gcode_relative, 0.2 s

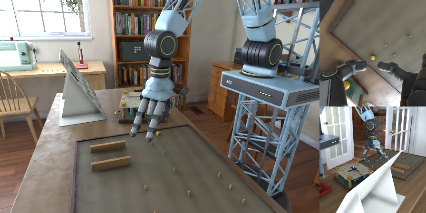R 611 69 57, 0 0 -100, 81 59 0, 23, tips 0 -25 158, 30 124 157, 0 22 160, -30 122 159. Base. Camera 912 663 396, -42 -83 -38, -89 45 2

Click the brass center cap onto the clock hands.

G91 G1 X1.1 Y0.7 Z-9.0 A0.0 B0.0 C0.0 S23.3
